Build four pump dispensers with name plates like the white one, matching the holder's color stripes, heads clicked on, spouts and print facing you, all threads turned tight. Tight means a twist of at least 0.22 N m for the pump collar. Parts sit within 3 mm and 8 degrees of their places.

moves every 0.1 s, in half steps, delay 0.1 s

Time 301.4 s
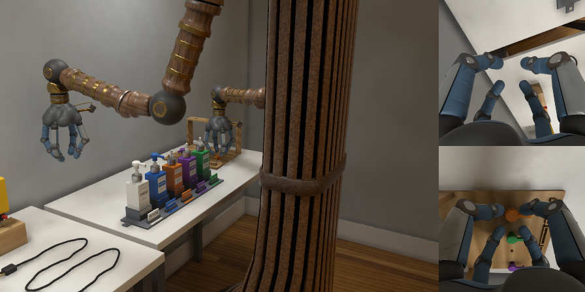C518 R502663740500600499404500471045t500467679i533500679m500532679r468500679e564573659 L369617596500600500599500489050t500535678i534500679m500465679r465500679e463567556

R501518499
R501508499
hold
hold
Rt500502500i498500500m500497500r503500500
Rt500505500i495500500m500495500r505500500
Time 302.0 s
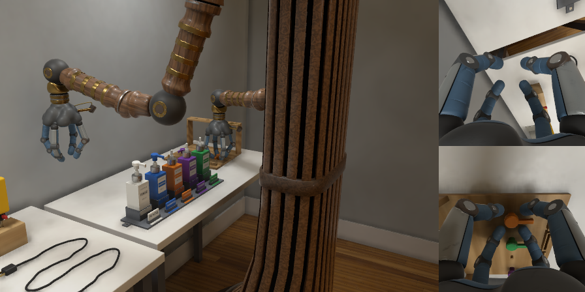C518 R502666739500600500404500471045t500467679i533500679m500532679r468500679e564573659 L369617596500600500599500489050t500535678i534500679m500465679r465500679e463567556

Rm500495500r505500500
Rt500505500i495500500m500495500r505500500
Rt500504500i495500500m500495500r505500500
Rt500504500i495500500m500494500r505500500
Rt500505500i495500500m500494500r505500500
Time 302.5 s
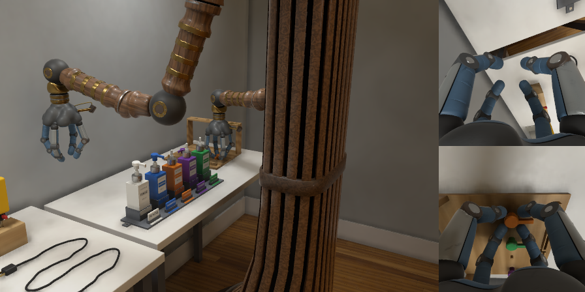C518 R502666739500600500404500471031t500475679i526500679m500525679r475500679e564573659 L369617596500600500599500489050t500535678i534500679m500465679r465500679e463567556

Rt500504500i495500500m500494500r505500500
Rt500499500i495500500m500499500r506500500
Rt500503499i496500498m500495497r505500498
Rt500509495i488500493m500486492r512500493
Rt500515492i481500488m500479488r520500487
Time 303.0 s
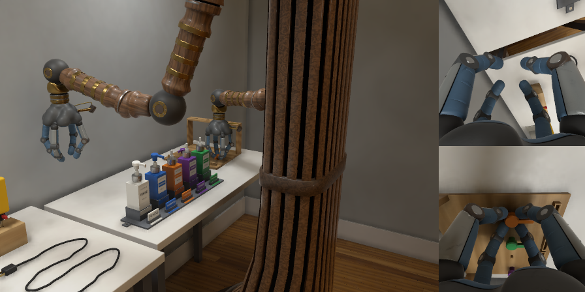C518 R502666739500600500404500471025t500477679i522499679m500521679r479500680e564573659 L369617595500600500599500489050t500535678i534500679m500465679r465500679e463567556

R500496500t500516491i478501487m500477487r522500486
R500480497t500515492r521500487
R497462491500498500500i479500488
R484442471500488500500
R469430447500478500500
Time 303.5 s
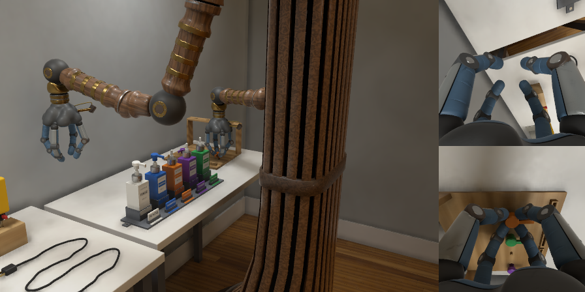C518 R501661738500600500405500469022t500478678i521500678m500520679r480500678e566573657 L369617596500600500599500489050t500535678i534500679m500465679r465500679e463567556

R455428427500472500500
R449432414500466500500
R443434408500460500500
R443436405497456500500
R442438404497452500500
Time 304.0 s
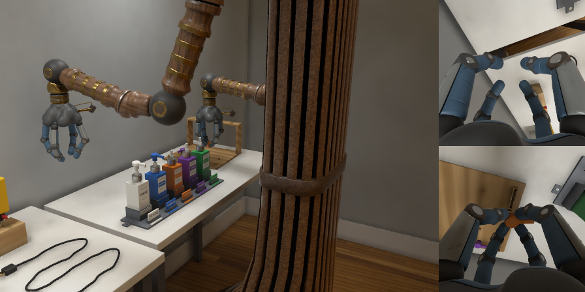C518 R487641716500600501420501441022t500478678i521500678m500520679r480500678e572573655 L369617595500600500599500489050t500535678i534500679m500465679r465500679e463567556

R442438404499448499500
R443440402499444499500
R445442401497442500500
R449446397497442500500
R453452393497444500500r521499488
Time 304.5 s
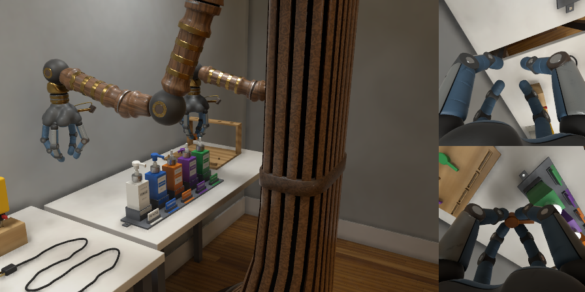C518 R471625689500600501460501408022t500478678i521500678m500520679r480500678e568573655 L369617595500600500599500489050t500535678i534500679m500465679r465500679e463567556

R459462387499448501500
R465470382499454501500
R472478378499460499500
R474484379497464500500
R476492382497468500500
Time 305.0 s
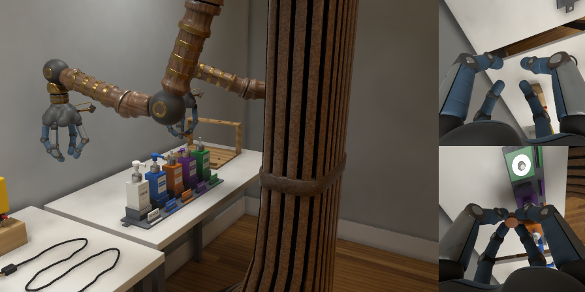C518 R460616657500600501504501400022t500478678i521500678m500520679r480500678e560573655 L369617595500600500599500489050t500535678i534500679m500465679r465500679e463567556

R479498390497474500500
R484500413499482501500
R490502440499488501500
R497502470
hold
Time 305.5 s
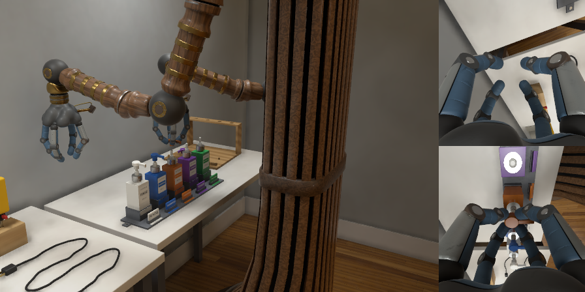C518 R455616633500600501523501403022t500478678i521500678m500520679r480500678e554573653 L369617595500600501599500489050t500535678i534500679m500465679r465500679e463567556

hold
hold
hold
hold
hold
R504498502
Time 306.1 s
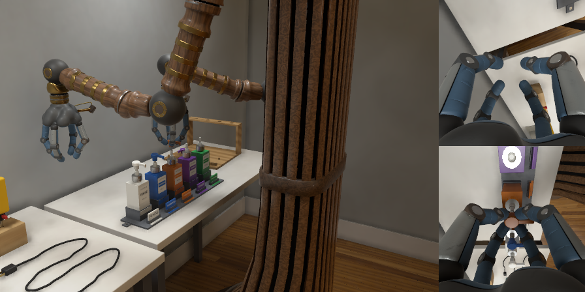C518 R455616632500600500523500403022t500478678i521500678m500520679r480500678e554573653 L369617595500600501599500489050t500535678i534500679m500465679r465500679e463567556

Rm499479488r521498488
hold
hold
R504506502
R504514502
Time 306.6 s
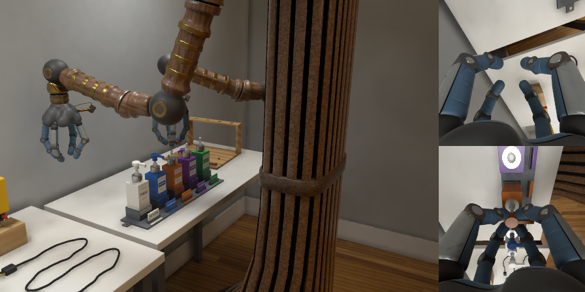C518 R456617633500600500523500403022t500478678i521500678m500520679r480500678e555573653 L369617595500600501599500489050t500535678i534500679m500465679r465500679e463567556

R503514500
R503510500
R503510500
R503512500
hold
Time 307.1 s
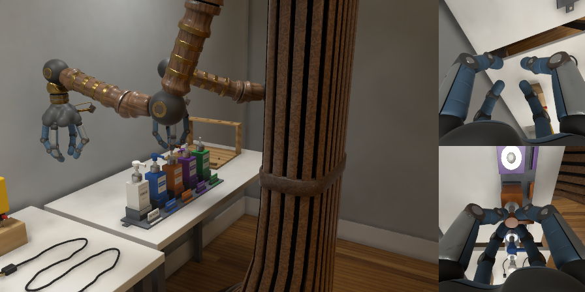C518 R456620633500600500523500403022t500478678i521500678m500520679r480500678e555573653 L369617595500600501599500489050t500535678i534500679m500465679r465500679e463567556

hold
R504508502
R504514502
R503520500
R503524500
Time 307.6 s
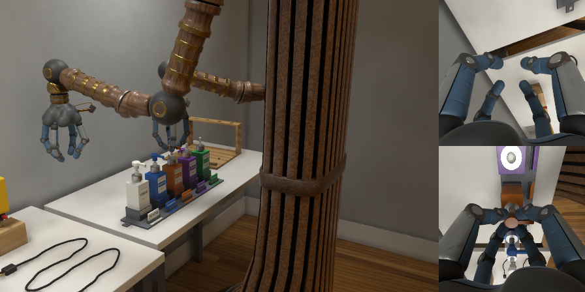C518 R456622633500600500523500403022t500478678i521500678m500520678r480500678e556573653 L369617595500600501599500489050t500535678i534500679m500465679r465500679e463567556

R504528502m500478487r521500487
R504532502
R504524502
hold
R504518502
R504510502
R504506502
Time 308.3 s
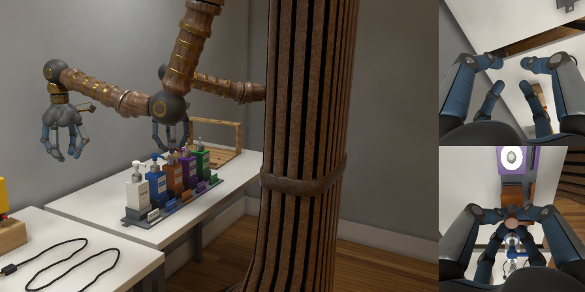C518 R456623633500600500523500403021t500479678i521500678m500520678r480500678e556573653 L369617595500600501599500489050t500535678i534500679m500465679r465500679e463567556

R504502502
hold
R504502499
hold
R504502502
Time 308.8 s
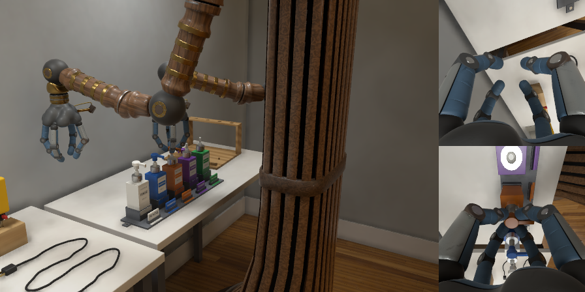C518 R456623632500600500523500403022t500478678i521500678m500520678r480500678e556573653 L369617595500600501599500489050t500535678i534500679m500465679r465500679e463567556

Rt500511495i484500492m500483492r516500492
R503500500t500504498i494500497m500494497r506500497
R503498500t500499500i501500500m500500499r499500500
Rt500499500i501500500m500501500
R503494500t500498499i501500499m500501499r499500499
R503476500t500498499i502500499m500502499r498500499
R503460506500502500500t500495500i506500500m500507500r494500500
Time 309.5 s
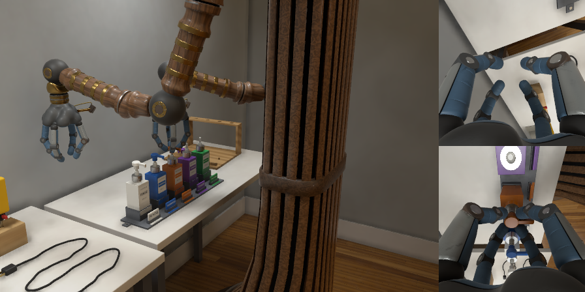C518 R456621632500600500523500403027t500475678i524500678m500522678r477500678e556573653 L369617595500600501599500489050t500535678i534500679m500465679r465500679e463567556

R502456523500508500500t500492501i509500501m500510501r491500501
R503462544500514500500i507500501r492500501
R504480576500520500500
R503502605500526500500
R503520613500530500500i501500500
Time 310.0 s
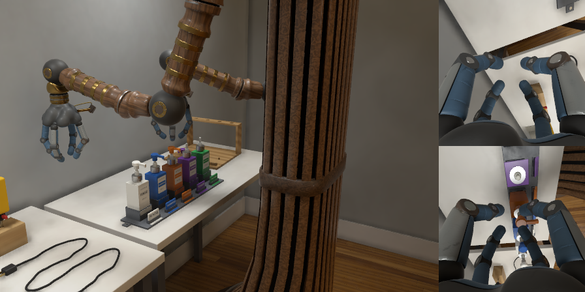C518 R456614649500600500508500400045t500467679i532500679m500532679r468500679e556573654 L369617595500600501599500489050t500535678i534500679m500465679r465500679e463567556

R501532612500532500500
R503538610501534499500
R503540610503538500500
R501542609501542501500
R501542609501544501500
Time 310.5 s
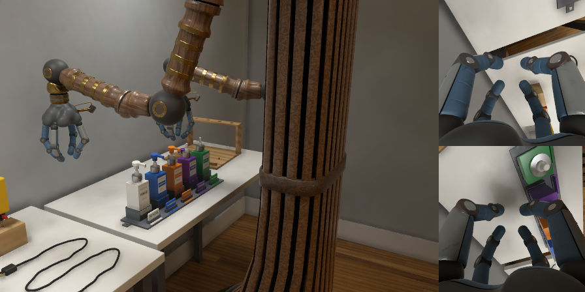C518 R456624680500600499473499404045t500467679i533500679m500532679r468500679e555573656 L369617595500600501599500489050t500535678i534500679m500465679r465500679e463567556

R501542609503546500500
R503544608503548500500
R501542606501546501500
R501542606501546501500
R500542608503544500500
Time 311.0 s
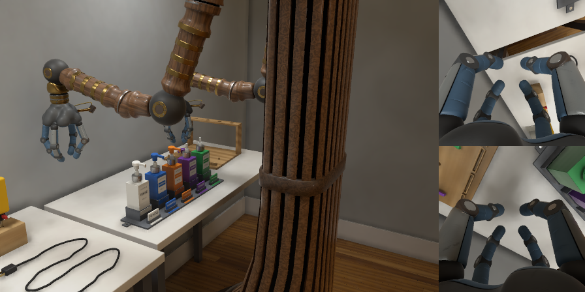C518 R456637710501600499433499425045t500467679i533500679m500532679r468500679e547572661 L369617595500600501599500489050t500535678i534500679m500465679r465500679e463567556

R501542609503542500500
R501542609503538503500e444486525
R500542608503534503500e438482531
R499542603503530500500
R501540606503528500500
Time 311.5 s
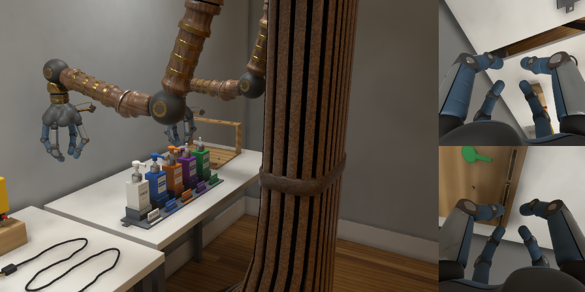C518 R456649740500600498412500453045t500467679i533500679m500532679r468500679e531568670 L369617595500600501599500489050t500535678i534500679m500465679r465500679e463567556

R500538602503524500500
R500536593504520502500
R501528574504514502500
R500518550503510500500
R499506523
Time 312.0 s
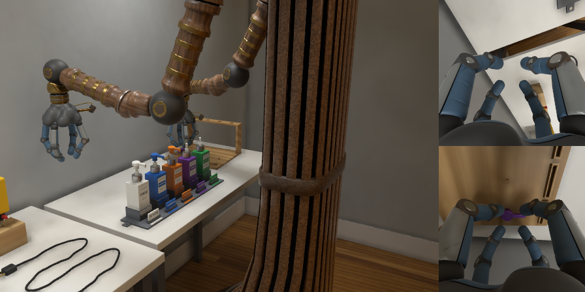C518 R455659763500600498405500470045t500467679i533500679m500532679r468500679e518560685 L369617596500600500599500489050t500535678i534500679m500465679r465500679e464567556

R500500506
hold
hold
hold
R501498499
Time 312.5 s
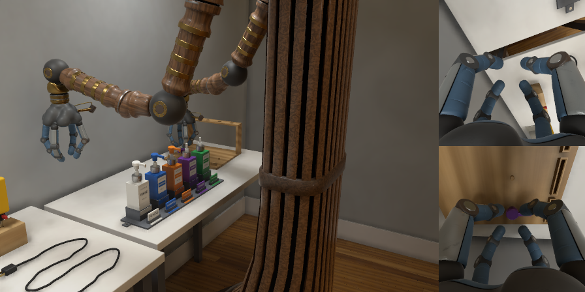C518 R455659764500600500405500470045t500467679i533500679m500532679r468500679e518560685 L369617595500600500599500489050t500535678i534500679m500465679r465500679e464567556

R501502499500502500500
R500510497500508500500
R500518497500508500500
R501524499501504501500
R503524500
R501520499500500500500
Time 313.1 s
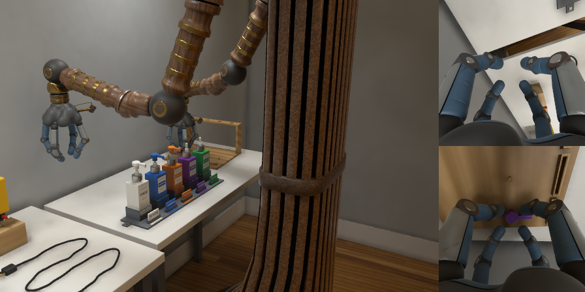C518 R455664764500600500403500474045t500467679i533500679m500532679r468500679e517559687 L369617596500600500599500489050t500535678i534500679m500465679r465500679e464567556

R501512499
hold
hold
hold
hold
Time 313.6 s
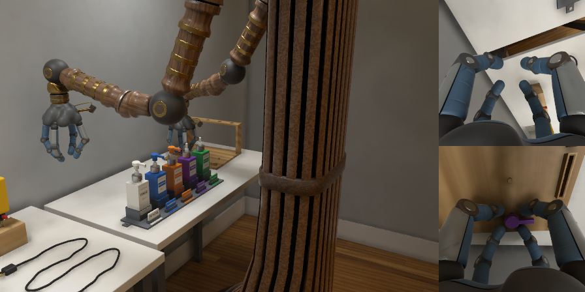C518 R455667764500600500403500474045t500467679i533500679m500532679r468500679e516558687 L369617595500600500599500489050t500535678i534500679m500465679r465500679e464567556

hold
R501498499
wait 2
Rt500505500i495500500m500495500r505500500
hold
R501498499t500505500i495500500m500495500r505500500
Rt500505500i495500500m500495500r505500500
Rt500505500i495500500m500495500r505500500
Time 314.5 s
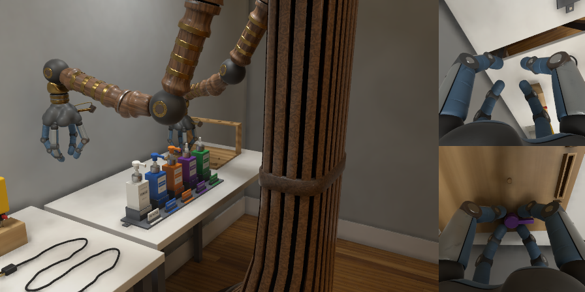C518 R455667764500600500403500474033t500474679i527500679m500527679r473500679e516558687 L369617596500600500599500489050t500535678i534500679m500465679r465500679e464567556

Rt500505500i495500500m500494500r505500500
Rt500505500i495500500m500494500r505500500
Rt500505500i495500500m500494500r505500500
Rt500502499i499500499m500498499r502500499
Rt500507496i491500495m500490494r509500495
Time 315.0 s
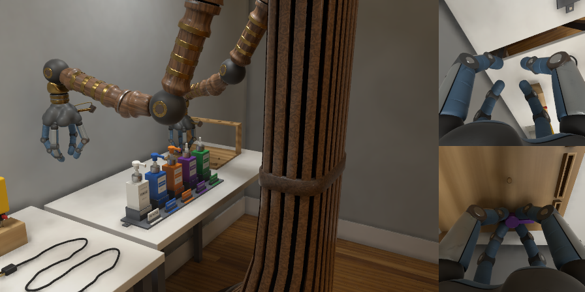C518 R455666764500600500403500474024t500478680i522500680m500522681r478500680e516558687 L369617595500600500599500489050t500535678i534500679m500465679r465500679e464567556

Rt500512493i483500490m500481489r517500490
Rt500516491i478500487m500476486r522500487
R501488499
R502472496
R503454480500494500500
